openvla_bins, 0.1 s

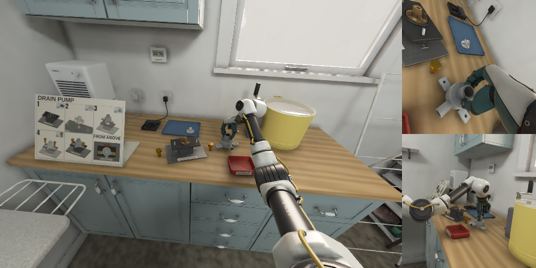R 151 10 783, -5 83 55, -68 -43 59, 26, tips 15 26 124, 24 68 126, 6 67 125, -10 42 56, -22 42 51. Base. Head -32 28. Camera 504, 5 -83 -55

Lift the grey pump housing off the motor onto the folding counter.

128 129 129 128 128 128 32 128 122 130 128 131 129 128 131 129 128 128 128 128 128 128 128 128 128 128 128
